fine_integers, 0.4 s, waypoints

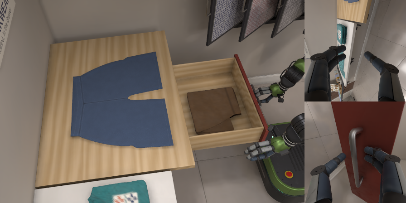R 358 -141 58, 87 0 -49, 49 1 87, 45, tips 0 -32 145, 12 30 146, -12 30 146. L 578 319 318, 87 5 -49, -49 -8 -87, 44, tips 0 31 146, 12 -30 147, -12 -30 147. Base. Camera 979 869 1453, -3 -61 -79, -99 11 -5
35754,-14150,5782,15716,15845,9204,4483,0,-3185,14502,1152,2998,14633,-1151,3018,14639,57828,31903,31789,-16640,14868,-9156,4410,0,3099,14579,1152,-3021,14667,-1151,-3021,14667,0,0,0

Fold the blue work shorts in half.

32339,-13859,7790,16234,17149,8645,4519,0,-3205,14507,1152,3026,14632,-1152,3044,14637,58295,32971,31685,-19159,11298,-8880,4412,0,3127,14584,1151,-3007,14690,-1151,-3007,14690,-5,11,0
